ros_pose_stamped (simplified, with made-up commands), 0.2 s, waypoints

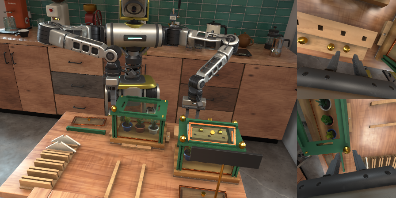R 406 -115 229, 1 1 -100, 99 -15 0, 35. L 353 276 77, 0 0 -100, -26 -97 0, 36. Base. Camera 1378 -117 735, -88 14 -46, 14 99 5
right_pose: {position: {x: 0.4058, y: -0.1148, z: 0.2291}, orientation: {x: -0.759, y: -0.651, z: -0.004, w: 0.001}}
right_gripper: {position: 0.0353}
left_pose: {position: {x: 0.3532, y: 0.2756, z: 0.0771}, orientation: {x: -0.991, y: 0.132, z: 0.000, w: 0.002}}
left_gripper: {position: 0.0364}
base: {forward: 0.0000, left: 0.0000, turn_left: 0.000}

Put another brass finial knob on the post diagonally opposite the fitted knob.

right_pose: {position: {x: 0.4057, y: -0.1147, z: 0.2291}, orientation: {x: -0.705, y: -0.709, z: -0.004, w: 0.001}}
left_pose: {position: {x: 0.3532, y: 0.2756, z: 0.0621}, orientation: {x: -0.991, y: 0.132, z: -0.003, w: 0.000}}
base: {forward: 0.0000, left: 0.0001, turn_left: 0.000}
